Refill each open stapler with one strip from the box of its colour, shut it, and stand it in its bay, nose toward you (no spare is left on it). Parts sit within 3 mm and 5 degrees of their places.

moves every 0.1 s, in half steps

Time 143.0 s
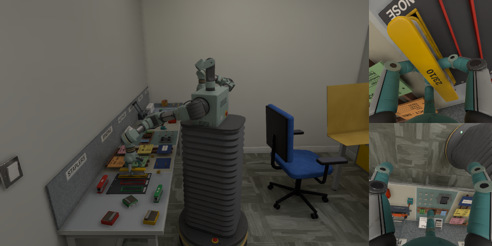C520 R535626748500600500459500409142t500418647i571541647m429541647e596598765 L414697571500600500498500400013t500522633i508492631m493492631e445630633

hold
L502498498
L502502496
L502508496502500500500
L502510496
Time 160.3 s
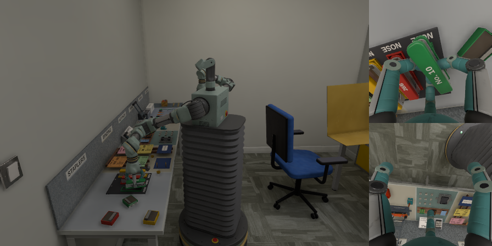C520 R535626748500600500459500409142t500418647i571541647m429541647e596598765 L425693532500600500515500401013t500520632i510494632m491494632e432633601

L453516520500554502500
L470530512500530502500
L487528504
Lt500496498i496503497m504503497
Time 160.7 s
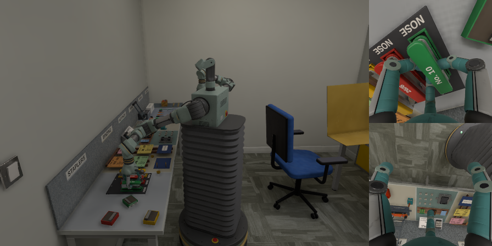C520 R535626748500600500459500409142t500418647i571541647m429541647e596598765 L420697535500600500497500400013t500520632i510494632m491494632e433634603

hold
hold
hold
L502502498
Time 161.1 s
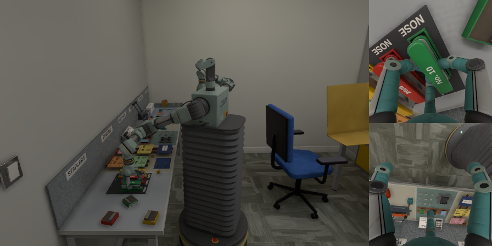C520 R535626748500600500459500409142t500418647i571541647m429541647e596598765 L420697535500600500497500400012t500520632i509494631m492494631e434635603

L500506498
L500510498
L500512498
L502512498
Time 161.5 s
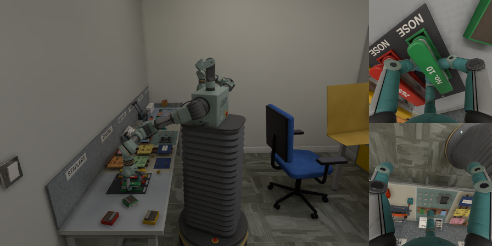C520 R535626748500600500459500409142t500418647i571541647m429541647e596598765 L420699535500600500497500400012t500520632i509494631m492494631e434636603

hold
Lt500496498i498502498m502503498
L502500500t500499500i500501500m501501500
L502500502t500501500i501500500m499500500
Lt500502500i502499500m498499500
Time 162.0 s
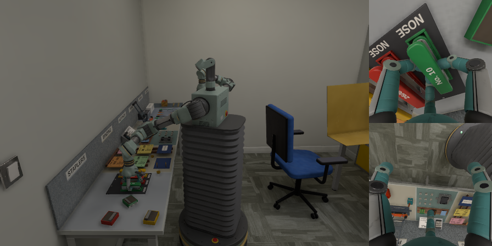C520 R535626748500600500459500409142t500418647i571541647m429541647e596598765 L420700535500600500497500400013t500521633i509493631m491493631e435637603

Lt500503500i503498500m497498500
Lt500504500i504498500m496498500
Lt500512501i514493501m486493501
Lt500509501i514493501m486493501
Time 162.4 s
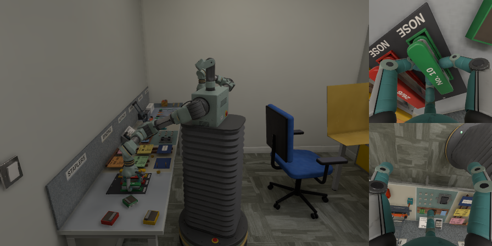C520 R535626748500600500459500409142t500418647i571541647m429541647e596598765 L420700535500600500497500400026t500527633i515490631m486490632e435637603

Lt500503500m489495501
hold
L500488498m497499500
L500468498
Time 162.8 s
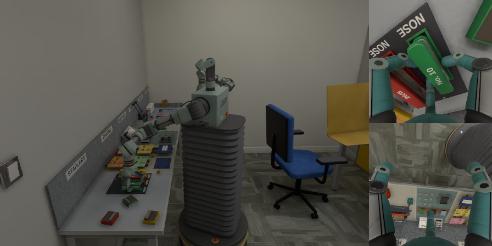C520 R535626748500600500459500409142t500418647i571541647m429541647e596598765 L420700535500600500497500400044t500531633i525485632m475485633e435637603

L502442498
L504418499
L510402497t500504504i509495509m492495509
L525394497t500513512i512493512m488493512
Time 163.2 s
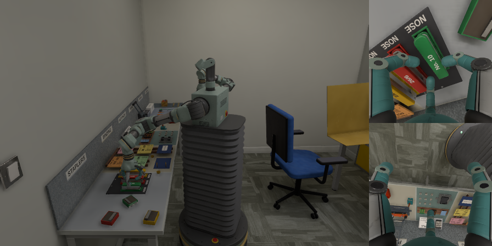C520 R535626748500600500459500409142t500418647i571541647m429541647e596598765 L420688535499600500497500400048t500532634i528484635m472484635e431628604

L541394495t500520513i517490512m483490512
L555398497t500515508i512493506
L559410497502498498500
L553426497
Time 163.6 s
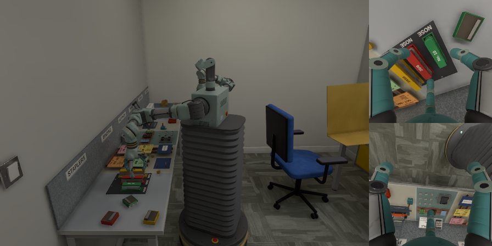C520 R535626748500600500459500409142t500418647i571541647m429541647e596598765 L428671535499600500497500400086t500550647i544474646m456474647e428612605

L537450497t500502500
L520472499t500502500
hold
hold
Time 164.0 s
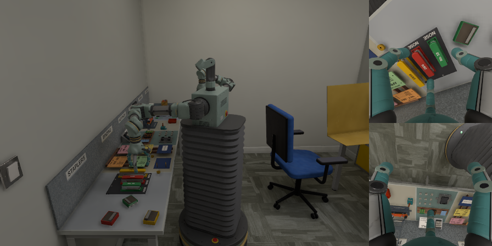C520 R535626748500600500459500409142t500418647i571541647m429541647e596598765 L433665535500600500498500400088t500552647i545474646m455474647e427605604

hold
hold
hold
hold
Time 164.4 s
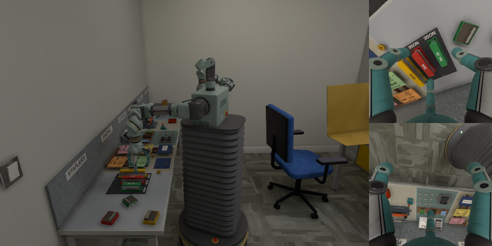C520 R535626748500600500459500409142t500418647i571541647m429541647e596598765 L433665535500600500498500400088t500553647i545474646m455474647e427605604

hold
hold
hold
hold
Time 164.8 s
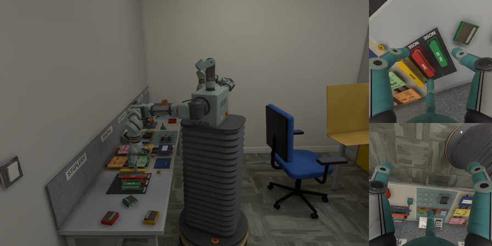C520 R535626748500600500459500409142t500418647i571541647m429541647e596598765 L432665535500600500498500400088t500553647i545474646m455474647e427605604

done
